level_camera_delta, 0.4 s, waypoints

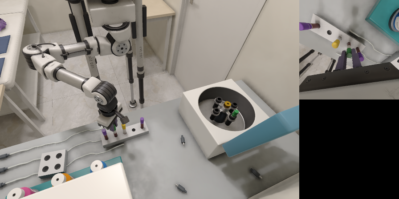R -143 659 382, 0 100 -1, -41 -1 -91, 17. Base. Camera 775, 2 77 64, 100 -3 0

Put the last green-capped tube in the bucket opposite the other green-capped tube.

R526389508500500500494 B500500500
